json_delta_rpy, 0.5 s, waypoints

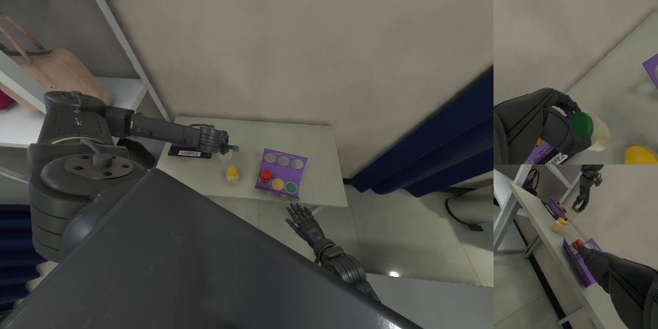R 285 -78 838, 15 19 -97, 60 76 24, 25, tips 46 87 62, 22 121 81, 3 129 86, -15 122 82, -33 103 71. L 413 320 910, 0 1 -100, -90 -44 0, 37, tips 13 -14 104, 20 -63 105, 5 -64 105, -8 -34 50, -18 -33 45. Base. Head 30 61. Camera 108 34 1491, 42 25 -87, 50 -86 0

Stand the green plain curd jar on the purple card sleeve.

{"right": {"position": {"x": 0.2, "y": -0.2, "z": -0.5}, "rotation": {"roll": 0.0, "pitch": 0.0, "yaw": -0.5}, "grip": 0.30, "thumb": {"thumb_x": 0.0, "thumb_y": -0.7, "thumb_z": 0.1}, "index": {"index_x": 0.1, "index_y": -0.4, "index_z": 0.4}, "middle": {"middle_x": 0.0, "middle_y": 0.1, "middle_z": -0.1}, "ring": {"ring_x": 0.0, "ring_y": 0.0, "ring_z": 0.1}, "little": {"little_x": -0.2, "little_y": -0.3, "little_z": 0.3}}, "left": {"position": {"x": 14.4, "y": -84.2, "z": 10.0}, "rotation": {"roll": 0.1, "pitch": 0.2, "yaw": -37.0}, "grip": 0.28, "thumb": {"thumb_x": 3.0, "thumb_y": -35.8, "thumb_z": -13.0}, "index": {"index_x": -2.1, "index_y": 18.1, "index_z": -5.0}, "middle": {"middle_x": -0.5, "middle_y": 18.9, "middle_z": -7.0}, "ring": {"ring_x": -0.9, "ring_y": -1.7, "ring_z": -2.6}, "little": {"little_x": -0.2, "little_y": -1.9, "little_z": -1.2}}, "base": {"forward": 0.0, "left": -0.2, "turn_left": 0.0}, "head": {"pan": -0.9, "tilt": -0.2}}
